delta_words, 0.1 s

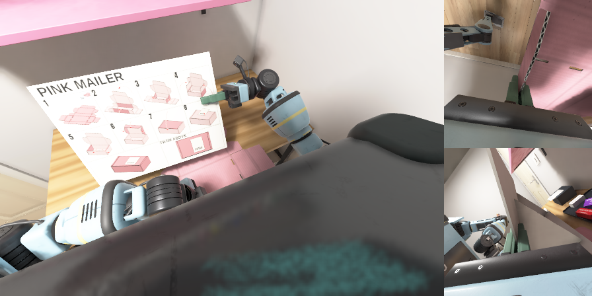R -53 320 376, -93 0 -36, -31 50 81, 3. L -57 527 125, 30 94 16, -44 -1 90, 3. Base. Camera 1356, 0 84 54, 100 0 0

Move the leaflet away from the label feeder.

R right 28 up 3 away 12 cw 1 close 3 L left 20 down 2 near 8 tipnear 1 cw 1 tipright 1 open 1 B500500500
